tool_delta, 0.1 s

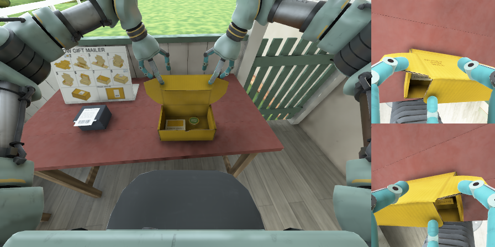R 114 265 504, -28 95 16, 67 31 -68, 79, tips 0 -48 147, 42 24 147, -40 23 146. L -107 264 502, 27 95 16, 66 -31 68, 78, tips 0 48 147, 42 -24 147, -39 -24 147. Base. Head 0 49. Camera 512, 0 75 66, 100 0 0

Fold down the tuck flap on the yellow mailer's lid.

R511509522509488519501t500500500i500500500m499501501 L510490523490487480501t500500500i500500500m498502501 B500500500 E500499
